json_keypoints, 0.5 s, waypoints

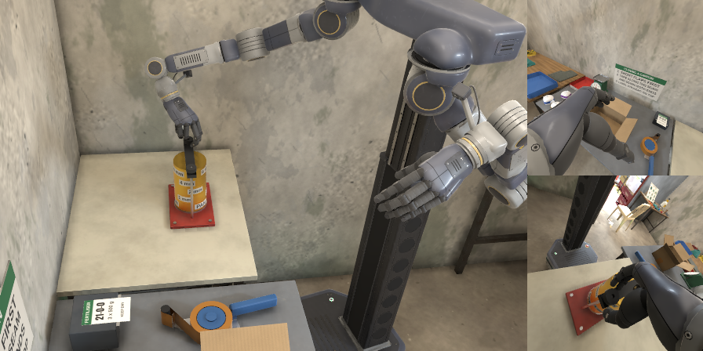R 453 -384 217, 0 0 -100, -46 89 0, 44, tips 15 17 124, 24 76 125, 6 76 125, -10 40 66, -21 39 59. L 278 391 552, 50 -50 -71, -78 -62 -11, 96, tips 15 12 123, 21 -106 124, 4 -106 125, -13 -107 122, -28 -104 102. Base. Camera 828 1007 1132, -34 -73 -59, -92 38 7
{"right": {"points": [453.2, -383.9, 336.7, 467.9, -412.6, 216.7, 438.1, -355.6, 216.6], "thumb": [14.6, 16.8, 124.1], "index": [23.6, 75.7, 125.1], "middle": [6.3, 76.5, 124.9], "ring": [-9.7, 40.1, 66.2], "little": [-21.4, 38.8, 59.3]}, "left": {"points": [219.0, 450.9, 637.8, 233.2, 355.5, 545.9, 323.7, 426.9, 558.8], "thumb": [15.1, 12.0, 123.1], "index": [21.1, -105.7, 124.2], "middle": [4.0, -106.2, 125.3], "ring": [-12.5, -106.9, 121.5], "little": [-28.1, -104.4, 102.2]}, "base": [0.0, 0.0, 0.000]}

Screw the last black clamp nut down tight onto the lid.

{"right": {"points": [452.9, -384.2, 336.4, 475.7, -405.9, 216.3, 429.3, -362.7, 216.4], "thumb": [14.6, 16.3, 124.1], "index": [23.5, 75.5, 125.1], "middle": [6.3, 76.5, 124.8], "ring": [-9.8, 40.1, 66.0], "little": [-21.2, 38.9, 59.3]}, "left": {"points": [218.2, 451.3, 637.9, 232.5, 355.9, 545.9, 322.9, 427.3, 558.9], "thumb": [15.0, 11.9, 123.1]}, "base": [0.1, -0.1, 0.000]}
